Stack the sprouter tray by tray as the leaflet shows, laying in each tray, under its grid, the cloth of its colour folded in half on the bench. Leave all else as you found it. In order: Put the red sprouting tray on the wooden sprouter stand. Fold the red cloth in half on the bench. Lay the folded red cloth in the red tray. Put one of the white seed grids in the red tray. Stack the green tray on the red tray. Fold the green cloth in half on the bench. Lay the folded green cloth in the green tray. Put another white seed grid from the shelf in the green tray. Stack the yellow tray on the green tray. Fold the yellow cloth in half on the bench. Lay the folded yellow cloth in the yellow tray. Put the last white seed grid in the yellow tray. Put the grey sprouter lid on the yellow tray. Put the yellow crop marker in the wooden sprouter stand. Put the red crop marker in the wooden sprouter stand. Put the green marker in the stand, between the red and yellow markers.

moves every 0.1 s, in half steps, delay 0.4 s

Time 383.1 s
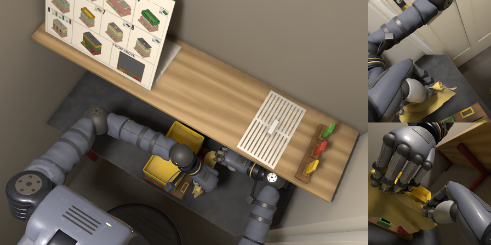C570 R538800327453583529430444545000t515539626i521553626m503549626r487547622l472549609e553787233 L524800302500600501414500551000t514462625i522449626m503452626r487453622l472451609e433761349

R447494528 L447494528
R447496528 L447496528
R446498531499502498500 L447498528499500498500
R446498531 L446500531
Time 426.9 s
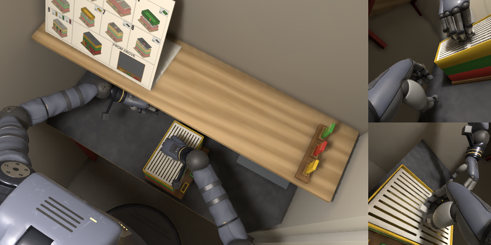C570 R497808334508598516415498553009t515533624i521557625m504558624r488563621l473562610e549759244 L473808376534594497406534508037t515479624i521427625m504427625r487427622l472425609e374743340

R500508500
R500508500
R500510500
R500508500
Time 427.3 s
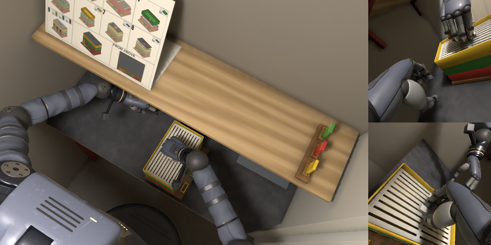C570 R496810333508598516415498553009t515533624i521557625m504558624r488563621l473562610e548759244 L473808376534594497406534508037t515479624i521427625m504427625r487427622l472425609e374743340

R500500500r500501500l500504500
Ri499494498
R500500500l500504500
hold
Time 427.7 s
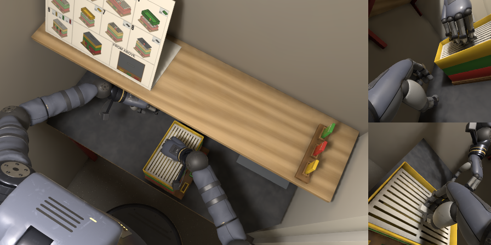C570 R496811334507598517415497553009t515533624i521556625m504558624r488563621l473562610e548760244 L473808376534594497406534508037t515479624i521427625m504427625r487427622l472425609e374743340

hold
hold
Rt501510497i500495498m500497499
Rt500503499i500498499m500499499
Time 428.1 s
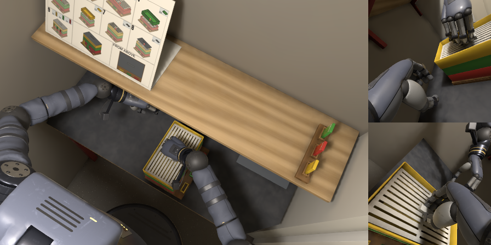C570 R496811334507598516415498553010t515533624i521557625m504558624r488564621l473567610e548760244 L473808376534594497406534508037t515479624i521427625m504427625r487427622l472425609e374743340

Rt500499500i500501500m500501500r500501500l500501500
Rt500498500i500502500m500502500r500503500l500502500
Rt500497500i500503500m500503500r500504500l500504500
Rt500496500i500504500m500505500r500505500l500505500
Rt500495500i500509500m500506500
Rt500497500i500510500m500505501r500501500l500499500
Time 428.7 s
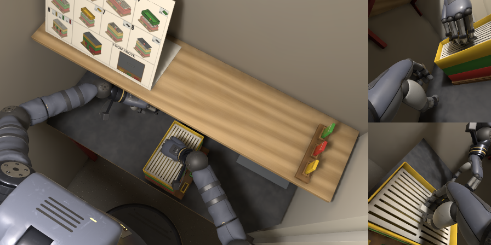C570 R496811334507598516415498553011t515532624i521558625m504559624r488564621l473567610e548760244 L473808376534594497406534508037t515479624i521427625m504427625r487427622l472425609e374743340

Ri500509500r499498500
Ri500502500
Ri500498500
hold
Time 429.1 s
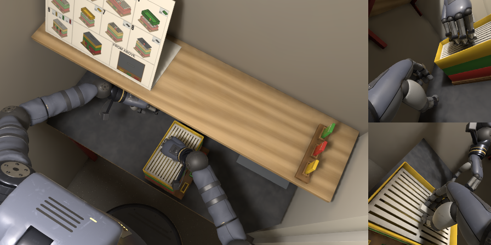C570 R496811334508598516415498553020t515528624i521562625m504564624r488569621l473572610e548760244 L473808376534594497406534508037t515479624i521427625m504427625r487427622l472425609e374743340

hold
hold
hold
hold
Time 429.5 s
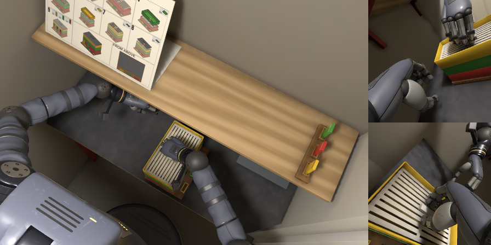C570 R496811334508598516415498553026t514526624i521569625m504566625r487567621l473570610e548760244 L473808376534594497406534508037t515479624i521427625m504427625r487427622l472425609e374743340

R500480500
R503462498502502499500
R515452489504510500500
R522454483504516502500
R520472486503512501500
R509490495
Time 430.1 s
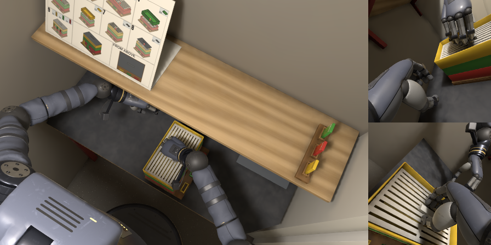C570 R496810333507598516415498553025t514526624i521567625m504566625r487567621l473570610e548759244 L473808376534594497406534508037t515479624i521427625m504427625r487427622l472425609e374743340

R500500500500500500500
hold
R503500498500502500500t501496500i500504500m500505500r500505500l500504500
R533494481503510501500
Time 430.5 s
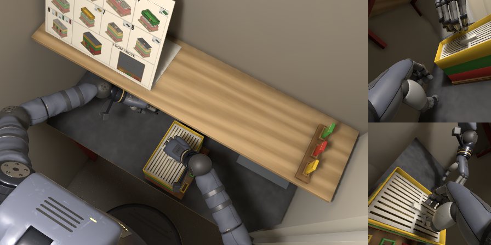C570 R500801331509598518420496560025t514526624i521567625m504566625r487567621l473570610e552758239 L473808376534594497406534508037t515479624i521427625m504427625r487427622l472425609e374743340

R563490466505522501500i500504500
R575494466505528501500t500498500
R573498478504530502500
R569504488501532502500
